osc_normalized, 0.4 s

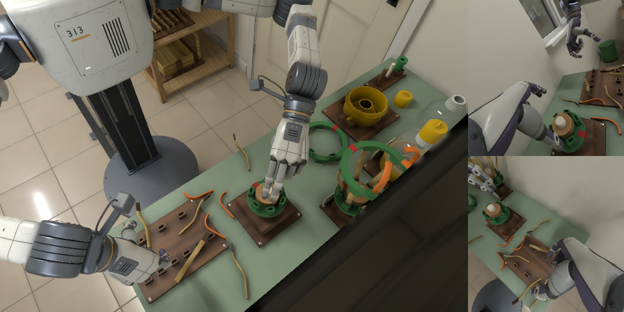R 568 -149 163, -53 31 -79, 84 26 -47, 47, tips 15 1 125, 15 84 118, 6 44 74, -10 40 67, -22 39 60. L 611 145 173, 15 -31 -94, -62 71 -33, 96, tips 15 12 123, 24 -106 124, 6 -106 125, -10 -40 66, -22 -39 60. Base. Camera 836 -132 812, -43 32 -85, 60 80 0

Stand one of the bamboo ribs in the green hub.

[0.119, 0.236, -0.290, -0.270, -0.293, 0.193, 0.51, 0.009, 0.101, -0.102, 0.008, -0.042, 0.003, 0.000, 0.000, 0.000, 0.000, 0.000, 0.000, 0.000, 0.000, 0.000, 0.000, 0.000, 0.000, 0.000, 0.000, 0.000, -1.00, 0.000, 0.000, 0.000, 0.000, 0.000, 0.000, 0.000, 0.000, 0.000, 0.000, 0.000, 0.000, 0.000, 0.000, 0.000, 0.000, 0.000, 0.000]
